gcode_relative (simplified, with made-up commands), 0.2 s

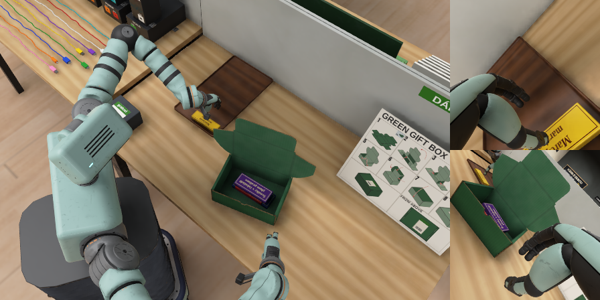R 501 -277 164, 12 22 -97, 48 84 26, 36, tips 13 15 104, 17 63 105, 4 64 105. L 502 339 44, 0 0 -100, -82 -57 0, 50, tips 13 -8 104, 18 -71 105, 3 -71 105. Base. Camera 275 -615 1356, 15 50 -85, 96 -29 -1

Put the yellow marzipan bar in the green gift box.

T1 G91 G1 X0.0 Y0.0 Z0.0 A0.0 B0.0 C0.0 S36.6
T2 G91 G1 X-16.0 Y-8.6 Z-5.3 A0.0 B0.0 C0.0 S49.5
